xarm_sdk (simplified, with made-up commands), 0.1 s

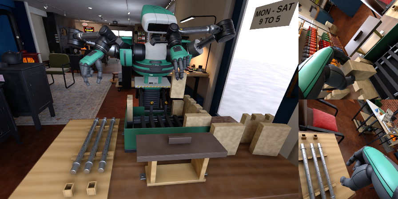R 460 -332 284, 1 -1 -100, 70 -71 1, 20, tips 15 23 124, 15 71 126, 7 43 74, -10 40 66, -22 39 59. L 451 55 316, 4 24 -97, -100 9 -1, 25, tips 15 -28 124, 24 -68 125, 6 -68 125, -10 -42 56, -22 -42 51. Base. Camera 1072 -157 455, -92 12 -38, 11 99 4
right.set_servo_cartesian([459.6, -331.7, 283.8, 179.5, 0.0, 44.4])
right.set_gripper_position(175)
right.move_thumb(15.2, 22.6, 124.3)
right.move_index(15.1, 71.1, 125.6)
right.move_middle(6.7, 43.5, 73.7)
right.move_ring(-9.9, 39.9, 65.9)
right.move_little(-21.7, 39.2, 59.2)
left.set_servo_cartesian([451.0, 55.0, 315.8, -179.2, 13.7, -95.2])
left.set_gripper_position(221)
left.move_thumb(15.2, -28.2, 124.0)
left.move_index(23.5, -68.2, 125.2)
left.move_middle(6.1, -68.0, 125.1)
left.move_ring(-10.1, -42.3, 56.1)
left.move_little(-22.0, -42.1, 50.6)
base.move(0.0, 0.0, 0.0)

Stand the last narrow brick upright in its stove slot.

right.set_servo_cartesian([459.4, -332.1, 284.0, 179.5, -0.1, 44.4])
right.set_gripper_position(177)
right.move_thumb(15.4, 22.5, 124.3)
right.move_index(15.1, 71.5, 124.9)
right.move_middle(6.6, 43.5, 73.9)
right.move_ring(-9.9, 39.9, 65.2)
right.move_little(-21.5, 39.2, 59.3)
left.set_servo_cartesian([422.5, 9.2, 322.5, -179.7, 13.8, -93.9])
left.set_gripper_position(89)
left.move_thumb(16.3, -45.7, 118.6)
left.move_index(22.5, -59.3, 123.1)
left.move_middle(5.5, -59.5, 122.4)
left.move_ring(-10.6, -41.8, 56.8)
left.move_little(-21.7, -42.1, 50.5)
base.move(0.0, -0.1, 0.0)
